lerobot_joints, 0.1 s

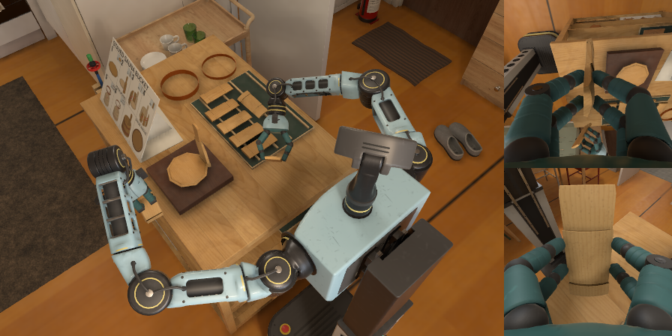R joints 94 34 -107 76 -26 86 166, 426 -63 216, -60 59 -54, 70 71 0, 51, tips 19 -33 131, 19 34 131, -19 35 131, -19 -34 131. L joints 105 67 -79 88 -75 109 21, 474 358 346, 3 -18 -98, 100 -9 4, 4, tips 18 11 130, 19 -9 130, -19 -10 130, -19 10 131. Torso joints 766. Base. Camera -193 460 1328, 47 -33 -82, -63 -78 -5
{"right_j1.pos": 93.8, "right_j2.pos": 34.1, "right_j3.pos": -106.6, "right_j4.pos": 76.3, "right_j5.pos": -26.0, "right_j6.pos": 86.3, "right_j7.pos": 166.4, "right_grip.pos": 46, "right_thumb_x.pos": 18.7, "right_thumb_y.pos": -33.5, "right_thumb_z.pos": 131.0, "right_index_x.pos": 18.6, "right_index_y.pos": 34.0, "right_index_z.pos": 131.1, "right_middle_x.pos": -18.6, "right_middle_y.pos": 35.2, "right_middle_z.pos": 130.8, "right_ring_x.pos": -18.6, "right_ring_y.pos": -33.7, "right_ring_z.pos": 130.8, "left_j1.pos": 105.3, "left_j2.pos": 66.7, "left_j3.pos": -79.5, "left_j4.pos": 87.5, "left_j5.pos": -75.3, "left_j6.pos": 108.8, "left_j7.pos": 20.8, "left_grip.pos": 4, "left_thumb_x.pos": 18.2, "left_thumb_y.pos": 10.8, "left_thumb_z.pos": 130.2, "left_index_x.pos": 18.6, "left_index_y.pos": -9.4, "left_index_z.pos": 130.4, "left_middle_x.pos": -18.6, "left_middle_y.pos": -9.7, "left_middle_z.pos": 130.4, "left_ring_x.pos": -18.6, "left_ring_y.pos": 10.2, "left_ring_z.pos": 130.7, "t1.pos": 766.3, "forward.pos": 0.0, "left.pos": 0.0, "turn_left.pos": 0.0}

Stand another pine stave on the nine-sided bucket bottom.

{"right_j1.pos": 93.8, "right_j2.pos": 34.1, "right_j3.pos": -106.6, "right_j4.pos": 76.3, "right_j5.pos": -26.0, "right_j6.pos": 86.3, "right_j7.pos": 166.3, "right_grip.pos": 33, "right_thumb_x.pos": 18.7, "right_thumb_y.pos": -29.4, "right_thumb_z.pos": 130.3, "right_index_x.pos": 18.6, "right_index_y.pos": 26.7, "right_index_z.pos": 129.9, "right_middle_x.pos": -18.6, "right_middle_y.pos": 29.2, "right_middle_z.pos": 130.2, "right_ring_x.pos": -18.6, "right_ring_y.pos": -27.3, "right_ring_z.pos": 130.1, "left_j1.pos": 105.3, "left_j2.pos": 66.7, "left_j3.pos": -79.5, "left_j4.pos": 87.5, "left_j5.pos": -75.3, "left_j6.pos": 108.8, "left_j7.pos": 20.8, "left_grip.pos": 0, "left_thumb_x.pos": 17.8, "left_thumb_y.pos": -2.4, "left_thumb_z.pos": 124.2, "left_index_x.pos": 19.6, "left_index_y.pos": 12.5, "left_index_z.pos": 117.6, "left_middle_x.pos": -17.6, "left_middle_y.pos": 12.3, "left_middle_z.pos": 117.7, "left_ring_x.pos": -17.6, "left_ring_y.pos": -12.7, "left_ring_z.pos": 117.8, "t1.pos": 766.3, "forward.pos": -4.2, "left.pos": 13.0, "turn_left.pos": -6.8}
